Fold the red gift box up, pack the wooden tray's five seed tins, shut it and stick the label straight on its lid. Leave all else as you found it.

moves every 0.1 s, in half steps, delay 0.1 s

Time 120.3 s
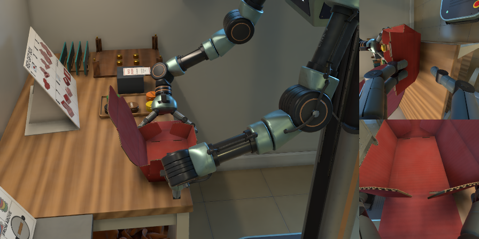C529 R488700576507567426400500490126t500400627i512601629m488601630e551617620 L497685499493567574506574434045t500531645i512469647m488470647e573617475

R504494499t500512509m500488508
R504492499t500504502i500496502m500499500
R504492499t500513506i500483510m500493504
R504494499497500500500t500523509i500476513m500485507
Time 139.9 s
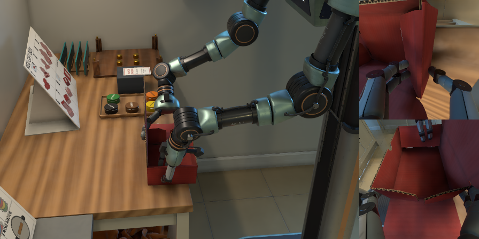C529 R491697571509562422401500489126t500418640i512588637m488586638e554618619 L489695519472589535502537407034t500525645i512473647m488476646e583623504

Ri500501500 L505510490506502500500t500497500i500506499m500503499
Ri500501500 L505508490508502501500t500496500i500506499m500504499
L502508490508502501500t500496499i500507498m500505499
L504508492508502501500t500495499i500508498m500506499
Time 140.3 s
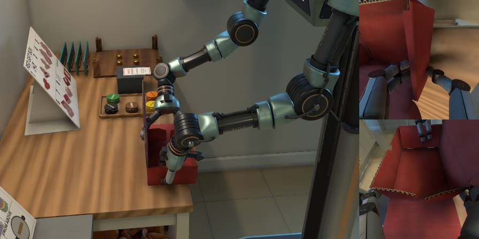C529 R491697571509562422401500489126t500418640i512590636m488586638e554618619 L489697518472588539500541409027t500521644i512476646m488478646e582623501

L504506492507502502500t500495499i500508498m500507499
Lt500495499i500508498m500507498
Lt500495499i500508498m500508498
Lt500494498i500508498m500508498
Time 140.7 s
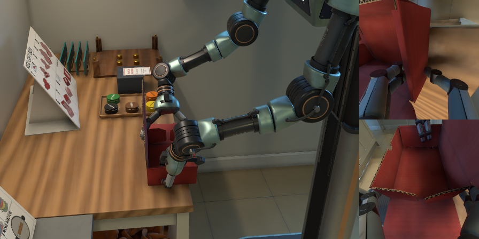C529 R491697571509562422401500489126t500418640i512590636m488586638e554618619 L489698517471585543499545411020t500517643i512480645m488481645e582623498

Lt500493498i500509498m500509498
Lt500492498i500509498
Ri500501500 Lt500491497i500510497m500510497
Lt500490497i500511497m500511497
Lt500489496i500512496m500512496
Rt500495496i500502498m500503498
Rt500488492i500509495m500509496 Lt500487496i500513496m500513496
Rt500487491i500509494m500509495
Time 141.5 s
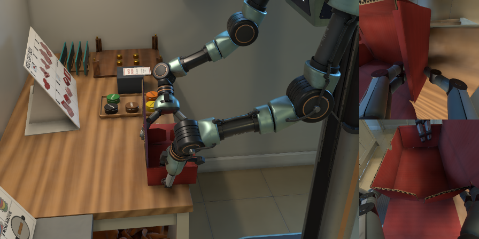C529 R491697571509563422401500489126t500416638i512592635m488587637e554618619 L489698517471585543499545411018t500517644i512481646m488482646e582623498

Ri500507495m500507496 Lt500486495i500514495m500514495
Rt500495497 Lt500485494i500515495m500515494
L503502497502500499500t500485493i500516494m500516494
R501496504
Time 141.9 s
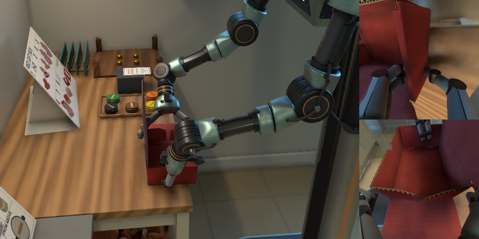C529 R491697571509563422401500489126t500404631i512599630m488596633e554618619 L489698517471585543499545411017t500516644i512481646m488482646e582623498

R502490524497502500500i500501499 Lt500483492i500517493m500517493
R504484549496502498500i500499501
R506480563494502500500i500497502 Lt500482492i500519493m500519492
R506476563493502501500
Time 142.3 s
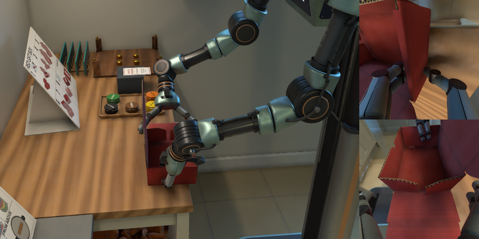C529 R491694578508561421401500490126t500403631i512599631m488596633e555619622 L489698517471585544499545411017t500516644i512481646m488482646e582623498

R508470559494502500500t500500499 Lt500481491i500520492m500520492
R510458552497502500500
R515440540503502500500 Lt500479490i500521492m500521491
R520422527506500500500
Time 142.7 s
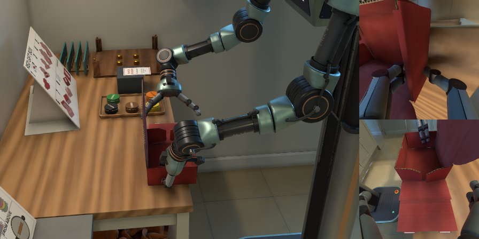C529 R493687590507559420400500492126t500404630i512597632m488596633e560619632 L489698517471585544499545411017t500516644i512482646m488483646e582623498

R519440513506500500500 Lt500478489i500522491m500522490
R511472504
Lt500476488i500523490m500523490
hold
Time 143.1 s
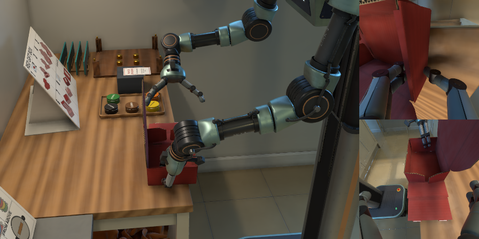C529 R496677593506562422400500492126t500403630i512597632m488596633e569620638 L489698517471585544499545411016t500516644i512482646m488483646e581623498

Lt500475487i500524489m500524489
hold
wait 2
R500498497
hold
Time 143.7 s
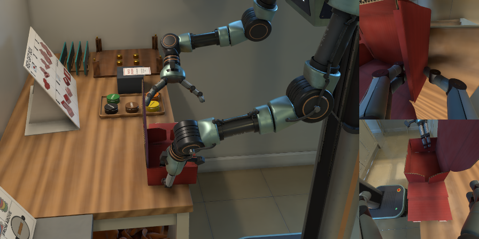C529 R496677593506562421400500492126t500403630i512597632m488596633e569620638 L489698517471585544499545411016t500516644i512482646m488483646e582623498

hold
R506490498t500499500i500499501m500498501
R510480497503500500500t500508507i500490507m500489507
R513476497504500499500t500510509i500488508m500488509
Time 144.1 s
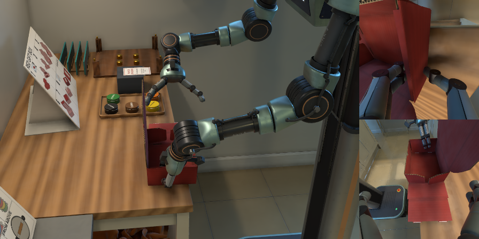C529 R496676593506562422400500492126t500403630i512596633m488594633e569620638 L489698517471585544499545411016t500516644i512482646m488483646e582623498

R513476494504500502500t500512509m500489508
R510480487503502503500t500512508i500491506m500487508
R508484478503506503500t500513508i500486507m500485506
R503490463501508504500t500511505i500486506m500486504
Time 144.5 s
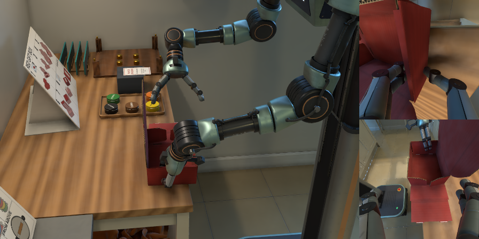C529 R498672591505564423400499493126t500418641i512583642m488579644e573621639 L489698517471585544499545411016t500516644i512482646m488483646e582623498

R500496450499508508500t500510503i500487504m500490502
R498498444499510508500t500507501i500489501m500487500
R498498444499510508500i500487500m500488500
R499498446499510508500t500504500i500489500m500489500
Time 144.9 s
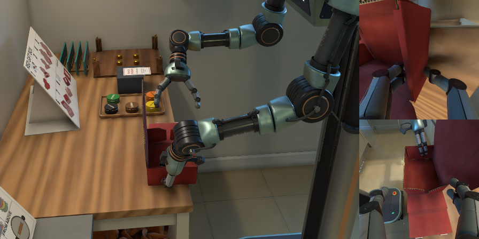C529 R497671580496564423400494500117t500430646i512565647m488562647e578623632 L489698517471585544499545411016t500516644i512482646m488483646e581623498

R499500446499510508500t500510500i500488500m500488500
R499500446499510508500t500510500i500488500m500488500 Lt500476488
R496498446499510508500t500510500i500488500m500488500
R498498444499512508500t500509500i500488500m500488500
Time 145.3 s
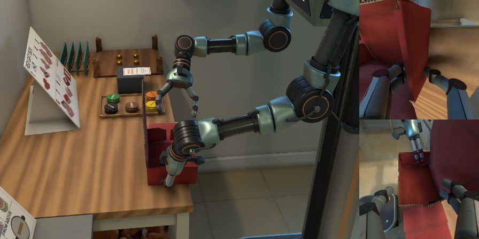C529 R496671569486563424401488507092t500440646i512550647m488547647e583625622 L489698517471585544499545411016t500516644i512482646m488483646e581623498

R500500450499510508500t500509500i500488500m500488500
R501498470500506506500t500509500i500488500m500488500
R501498489500502503500t500510500i500488500m500488500
Rt500510500i500488500m500494500
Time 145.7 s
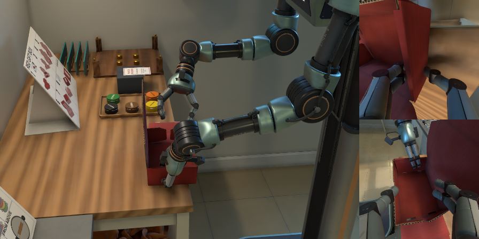C529 R496671560479562424402483513067t500451646i512536647m488533647e587625613 L489698517471585544499545411016t500516644i512482646m488483646e581623498

Rt500510500i500495500m500495500
Rt500511500i500495500m500496500
Rt500512500i500496500
Ri500499500m500499500
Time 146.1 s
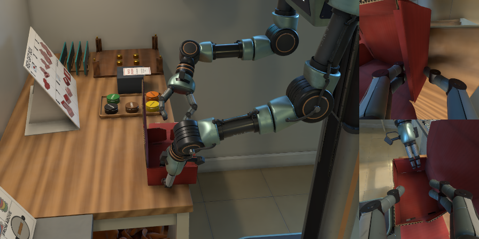C529 R496671560479562424402483513046t500464646i512527647m488527647e587625612 L489698517471585544499545411016t500516644i512482646m488483646e581623498

Rt500509497i500492498m500492498
Rt500505499i500499500m500499500
Rt500508498i500495499m500495499
Rt500500501i500502501m500503501
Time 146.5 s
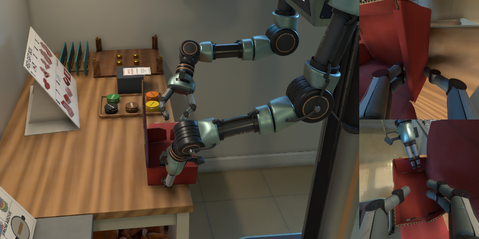C529 R496671560479562424402483513032t500474645i512523646m488523646e587625612 L489698517471585544499545411016t500516644i512482646m488483646e581623498

hold
hold
hold
R489532475i500501500
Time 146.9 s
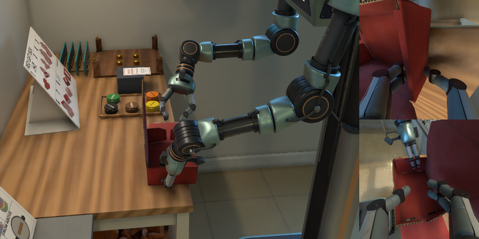C529 R496671560479562424402483513033t500474645i512524647m488525647e587625612 L489698517471585544499545411016t500516644i512482646m488483646e581623498

R480564451
R483574452507498499500
R491566474514496498500
R498560488517496496500
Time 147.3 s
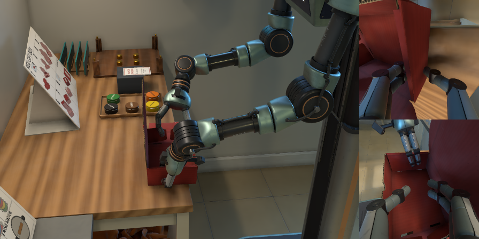C529 R492684552480564426402483512034t500474645i512525647m488525647e581624606 L489698517472585544499545411016t500516644i512482646m488483646e581623498

R500560494520496496500
R500558497520494496500
R500550497517494496500
R502540499513496497500
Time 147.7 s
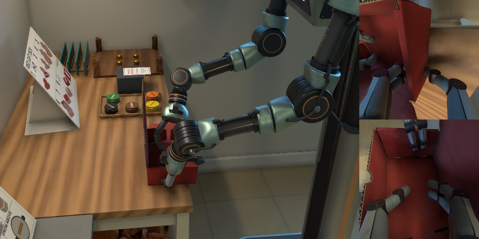C529 R492697551485574435401485505034t500474645i512525647m488525647e574623603 L489698517471585544499545411016t500516644i512482646m488483646e582623498

R503528500507500499500 Lt500477489i500525488m500525488
hold
R504520505t500500501
R503520503
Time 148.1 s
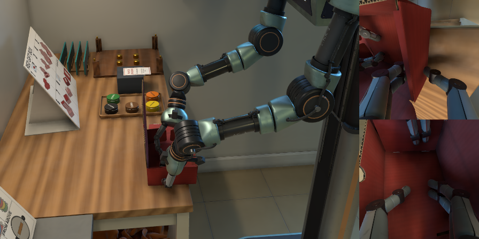C529 R492700550486577437401486504034t500474645i512525647m488525647e570622602 L489698517471585543499545411016t500516644i512482646m488483646e581623498

R503520503503500500500
hold
Rt500500502
L502498499502504499500
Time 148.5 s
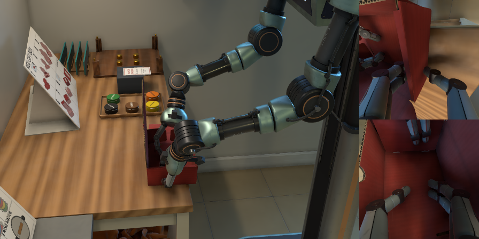C529 R492700550487577437401486504034t500474645i512525647m488525646e570622602 L489698517471585543499545411016t500516644i512482646m488483646e581623498

L502494496
L502492496500504500500
L502488496500506500500
Rt500499501 L500484494
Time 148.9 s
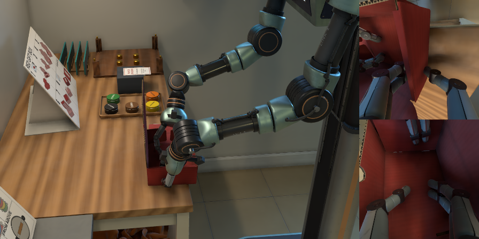C529 R492700550488577437401487503034t500474645i512525647m488525646e570622602 L489697517472586543497544410016t500517644i512483646m488484645e581623498

L499484493503504500500
L498484494t500473487i500523489m500522489
hold
R505520503
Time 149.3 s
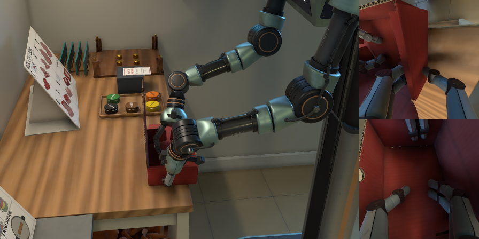C529 R492700550487577437401487503034t500473645i512525647m488524646e570622602 L490696516474586544496545411006t500514644i512491643m488491644e580623497

Rt500501502m500502501 Lt500474487i500518491m500519491
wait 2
Rt500500501 L499494498
L499500498
L499506498
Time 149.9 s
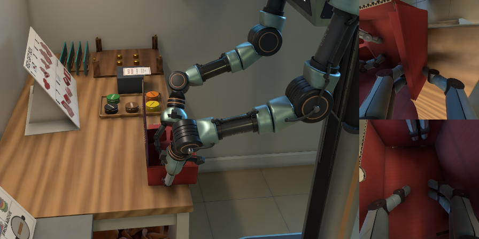C529 R492700550488577437401487503033t500475646i512525647m488525647e570622602 L490697516474586544495545411006t500513644i512490644m488491645e580623497

L500508500
L500508500
R503518503 Li500519490m500520489
R503508503500500503500t500498501
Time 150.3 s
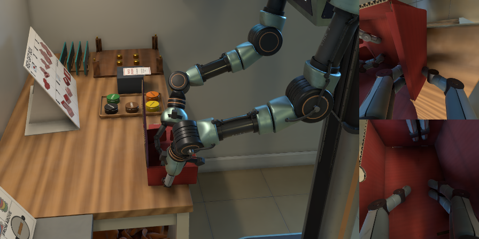C529 R492700550487577437401487504033t500475646i512525647m488526647e570622602 L490697516473585544495545411005t500512644i512490644m488490645e580623497

R503494503497502503500
R501464504490504506500t500497500m500499500
R501432507481506508500
R504412515475508508500t500500499
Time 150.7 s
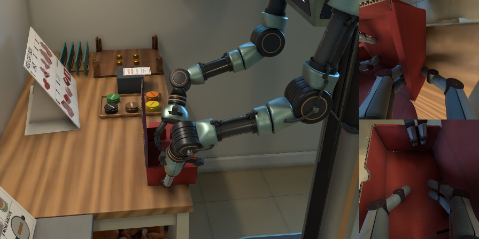C529 R492695551484573434401485506035t500473646i512525647m488526647e573623602 L489697516474585545495545411005t500511643i512489644m488489645e580623497

R508408519474508506500
R517414538483506504500
R524428553491502502500
R519458539
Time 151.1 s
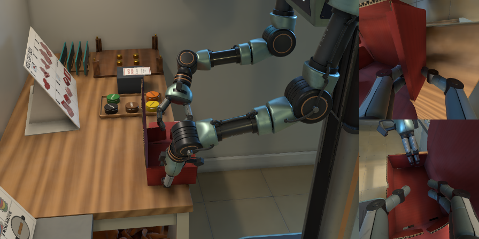C529 R494677557478563425403482514034t500474646i512525647m488525647e583625608 L489697516473585545495545411005t500511644i512489644m488489645e580623497

R509486514
hold
hold
hold
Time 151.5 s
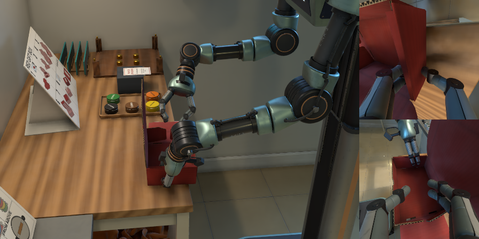C529 R496673560478562424403482514034t500474646i512525647m488525647e587625613 L489697516473585545495545411005t500511644i512489644m488489645e580623497

R501498502
R501498504
hold
R501500502
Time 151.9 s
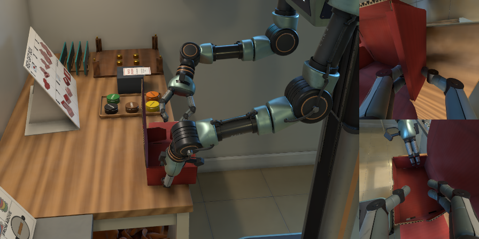C529 R496673561478562424403482514034t500474646i512525647m488525647e587625613 L489697516473585545495545411005t500512644i512489644m488489645e580623497

hold
hold
Lt500483492i500515493m500517492
Lt500494498i500505498m500506498
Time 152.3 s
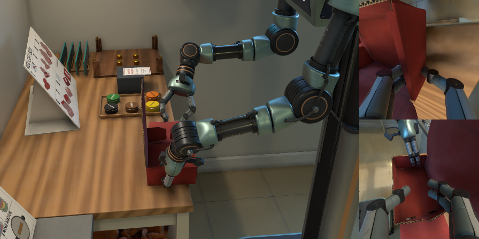C529 R496673561478562424403482514034t500474646i512525647m488525647e587625613 L489697516473585545495545411005t500512644i512489644m488489645e580623497

Lt500501500i500499500m500499500
Lt500502500i500498500m500498500
Lt500503500i500498500m500498500
Lt500504500i500497500m500497500
